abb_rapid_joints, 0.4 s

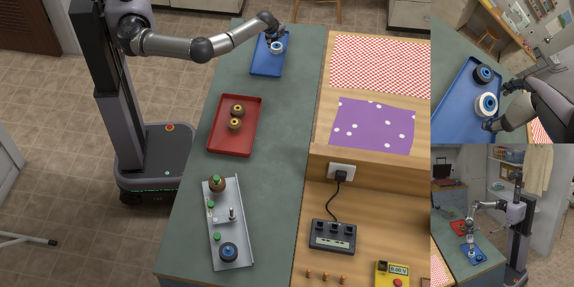R joints 99 29 76 74 -72 -46 -13, 605 -5 972, 0 0 -100, 60 80 0, 61, tips 12 3 104, 20 77 105, 5 76 106, -9 34 55. Torso joints 777. Base. Camera 448 -1567 2381, -5 60 -80, 100 -1 -7
MoveAbsJ [98.6,29.3,76.0,74.2,-72.0,-46.3,-13.2], vmax, fine, tool0;
g_MoveTo 61.2;
Set_thumb [12.3,2.5,104.3];
Set_index [19.8,76.6,105.2];
Set_middle [5.0,76.1,105.5];
Set_ring [-8.8,33.8,55.1];
Set_torso [777.3];
Set_base [0.0,0.0,0.0];

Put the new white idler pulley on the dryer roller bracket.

MoveAbsJ [98.5,29.2,76.0,74.0,-71.9,-46.4,-13.3], vmax, fine, tool0;
g_MoveTo 61.4;
Set_thumb [12.3,2.4,104.3];
Set_index [19.8,76.8,105.2];
Set_middle [5.0,75.5,105.6];
Set_ring [-8.8,33.8,54.5];
Set_base [2.1,10.2,0.0];
